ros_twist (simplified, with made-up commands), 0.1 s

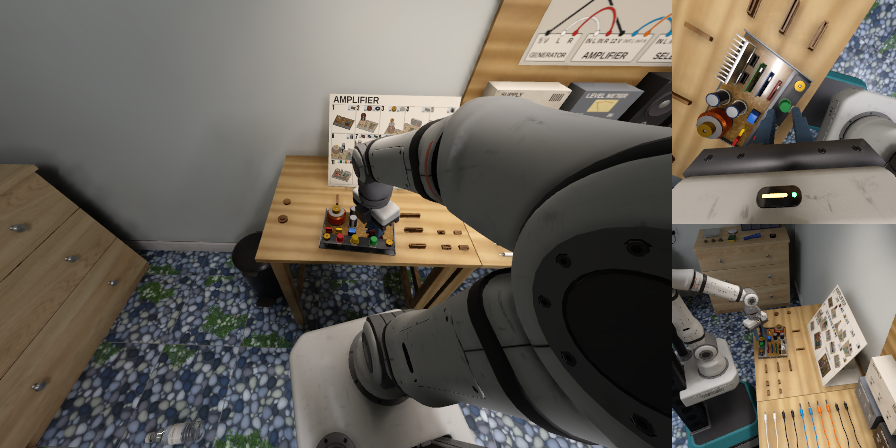R 329 -56 96, 6 -16 -99, -94 -33 0, 23. Base. Head -14 50. Camera -2 131 552, 62 -15 -77, -24 -97 0

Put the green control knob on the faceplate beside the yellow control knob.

twist: {linear: {x: 0.048, y: 0.004, z: 0.190}, angular: {x: 0.42, y: 0.10, z: 0.00}}
gripper: {position: 0.060}
cmd_vel: {linear: {x: 0.000, y: 0.000}, angular: {z: 0.00}}
head: {pan: 0.00, tilt: 0.00}
